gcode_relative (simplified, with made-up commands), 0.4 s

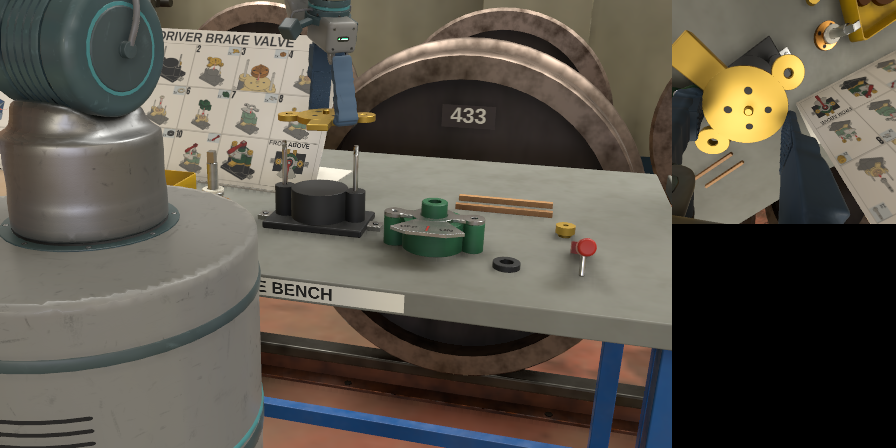R 512 -203 1032, 18 9 -98, 87 44 20, 86. Camera -670 -273 1251, 94 3 -33, 4 -100 1

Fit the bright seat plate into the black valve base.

G91 G1 X-3.0 Y4.8 Z-24.0 A-0.1 B0.3 C-4.6 S77.0
